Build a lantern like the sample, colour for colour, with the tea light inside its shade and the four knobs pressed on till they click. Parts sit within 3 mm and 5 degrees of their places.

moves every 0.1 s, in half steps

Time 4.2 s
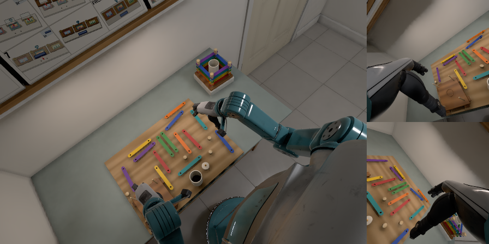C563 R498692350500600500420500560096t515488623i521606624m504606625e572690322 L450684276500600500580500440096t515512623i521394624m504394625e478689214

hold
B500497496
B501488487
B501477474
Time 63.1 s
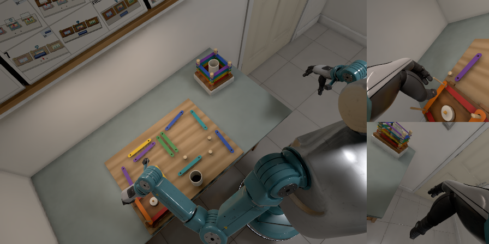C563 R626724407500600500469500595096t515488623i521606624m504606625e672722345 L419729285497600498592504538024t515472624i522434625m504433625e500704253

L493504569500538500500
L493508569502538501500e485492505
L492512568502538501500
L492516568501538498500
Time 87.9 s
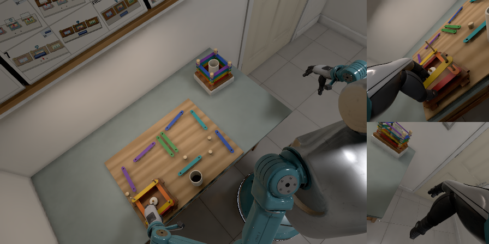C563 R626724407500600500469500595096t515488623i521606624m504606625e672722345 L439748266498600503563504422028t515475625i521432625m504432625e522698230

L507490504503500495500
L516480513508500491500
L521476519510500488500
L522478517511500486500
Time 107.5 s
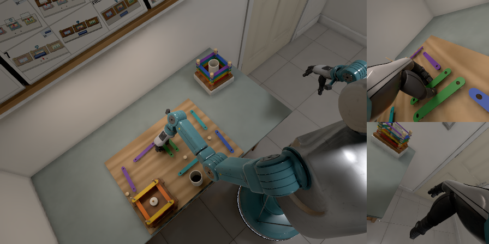C563 R626724407500600500469500595096t515488623i521606624m504606625e672722345 L441759350497600498579504562016t515469625i521438626m504437625e506713308

Lt500497499i500503499m501500500
L500498500
L500486500t500495499i500504499m500502500
L498470499
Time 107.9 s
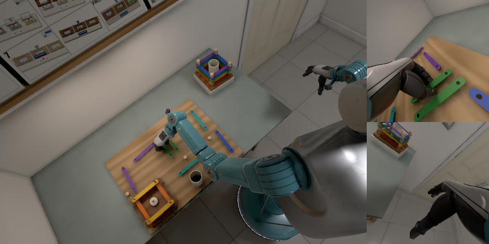C563 R626724407500600500469500595096t515488623i521606624m504606625e672722345 L441758350497600498579504562016t515469624i521439626m505437625e506713308

L493448493
L484430485m500502499e474488488
L472420470
L460420455
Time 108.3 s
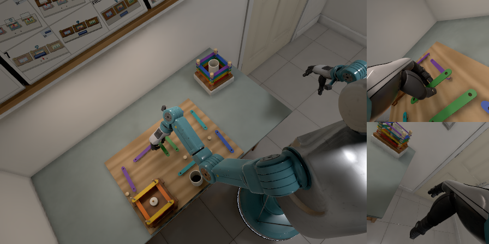C563 R626724407500600500469500595096t515488623i521606624m504606625e672722345 L437744347497600498579504561015t515469625i522439626m504438625e502711305

L451428442498498499500
L448440433
L446450425
L449458417
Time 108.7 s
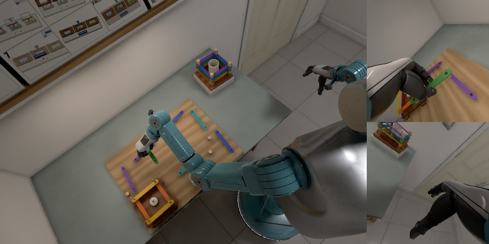C563 R626724407500600500469500595096t515488623i521606624m504606625e672722345 L426731333497600497578504562015t515469625i522439626m504438625e494707298

L453466410
L461472406
L469478401
L475484398499498502500e497496431
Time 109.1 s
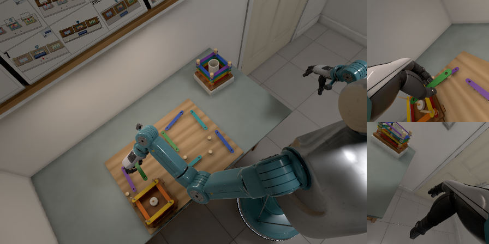C563 R626724407500600500469500595096t515488623i521606624m504606625e672722345 L418724312498600498578503562015t515469625i522439626m504438625e490705285

L483490397
L493494396
L503500395
L510504397
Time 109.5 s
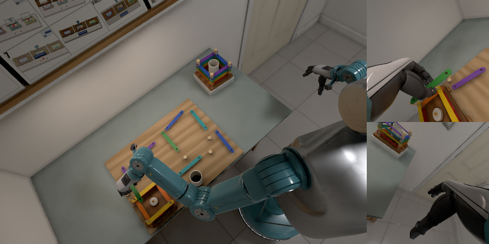C563 R626724407500600500469500595096t515488623i521606624m504606625e672722345 L416723290497600498578504563015t515469625i522439626m504438625e493707271

L513508410
L516510427
L513512451
L508514469
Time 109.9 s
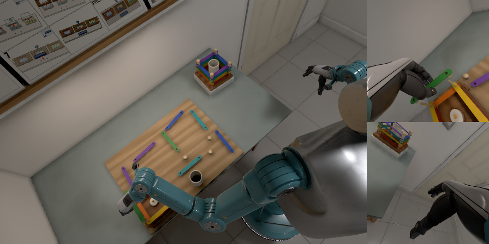C563 R626724407500600500469500595096t515488623i521606624m504606625e672722345 L419725274497600498578504562015t515469625i522439626m504438625e500709263

L504508486
hold
Lt502495499m500501500
hold
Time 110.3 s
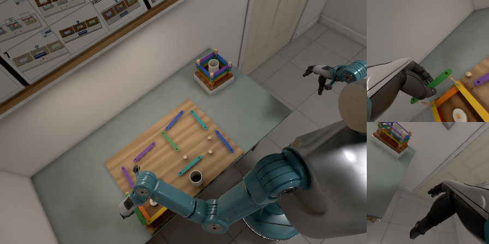C563 R626724407500600500469500595096t515488623i521606624m504606625e672722345 L419726272497600497578504563015t515469625i522439626m504438625e501710262

hold
L502514501500494500500e501500498
L502526501500492500500
L503526499500494500500
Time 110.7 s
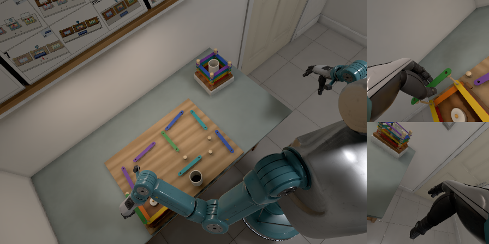C563 R626724407500600500469500595096t515488623i521606624m504606625e672722345 L419729272497600497576504565015t516469625i522439626m504438626e502710262

L502518501
L500516500
L500516500
L500512500
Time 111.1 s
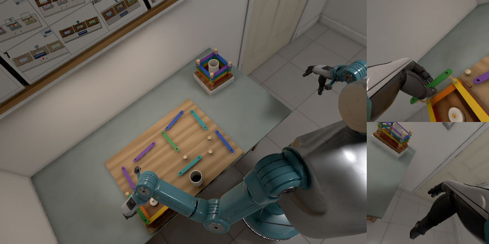C563 R626724407500600500469500595096t515488623i521606624m504606625e672722345 L420732272497600497575504566015t516469625i522439626m504438626e503711263

L500504500
Lt500495499i499503499
hold
hold
L499500497500502500500
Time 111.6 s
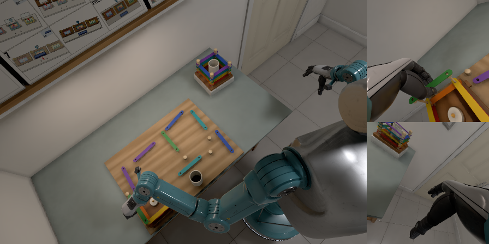C563 R626724407500600500469500595096t515488623i521606624m504606625e672722345 L420733272497600497575504566015t516468625i521439626m504438626e503711263

L500500496500504500500
L500500496500504500500
L501502498
L500506500
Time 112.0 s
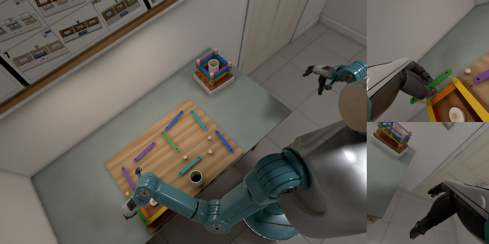C563 R626724407500600500469500595096t515488623i521606624m504606625e672722345 L420733271497600497577504564015t516469625i521439626m504438626e504711262

L500508500
hold
hold
hold
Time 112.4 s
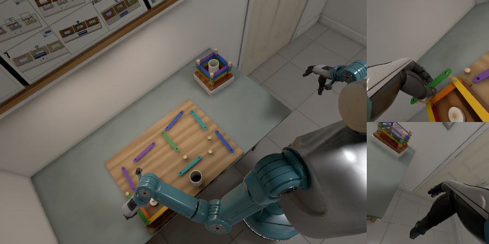C563 R626724407500600500469500595096t515488623i521606624m504606625e672722345 L420734271497600497577504564015t516468625i521439626m504438626e504712262

L500518500
L500534500t499495498
L500546500
L500546500
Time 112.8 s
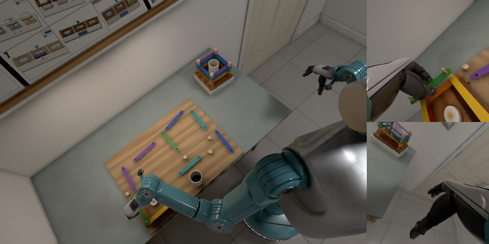C563 R626724407500600500469500595096t515488623i521606624m504606625e672722345 L420742272497600497577504564015t515468624i521439626m504438626e506713263

L501536498
L501524498
hold
hold
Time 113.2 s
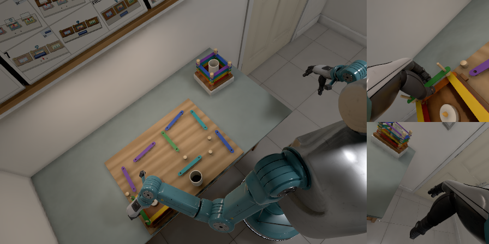C563 R626724407500600500469500595096t515488623i521606624m504606625e672722345 L420746271497600497577504564009t515464623i521442625m504439625e508714263

hold
L500500500t500501501i500499500
Lt500505501i500495500m500496500
L500486500t500510501i501490501m500492500
L499468502t500511501i501489501m500491500
L498446511i500493500
